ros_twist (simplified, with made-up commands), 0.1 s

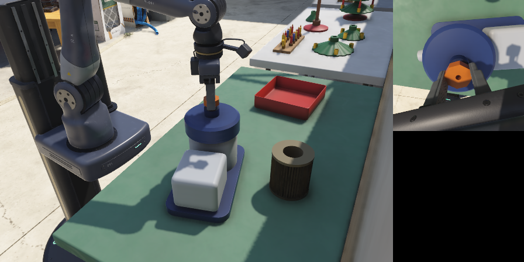R 462 121 210, 0 0 -100, 57 -82 0, 38. Camera 903 -472 605, -54 64 -55, 79 61 -6

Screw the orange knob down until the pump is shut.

twist: {linear: {x: 0.000, y: 0.000, z: 0.000}, angular: {x: 0.00, y: 0.00, z: 0.00}}
gripper: {position: 0.000}
